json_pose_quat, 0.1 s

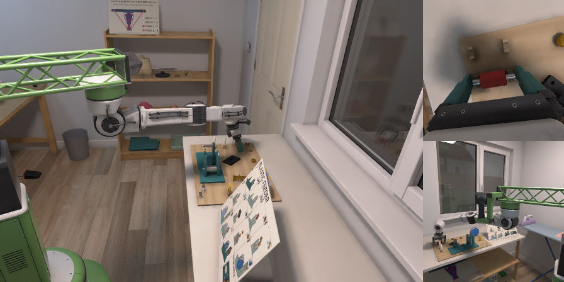R 1052 87 832, 31 -14 -94, -42 -91 0, 94. Base. Camera 109 -1098 1659, 47 74 -47, 85 -52 3
{"arm": {"position": [1.052, 0.087, 0.832], "rotation": [0.035, 0.962, -0.210, 0.169], "gripper": 0.094}, "base": [0.000, 0.000, 0.000]}

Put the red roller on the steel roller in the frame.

{"arm": {"position": [1.052, 0.088, 0.832], "gripper": 0.079}}
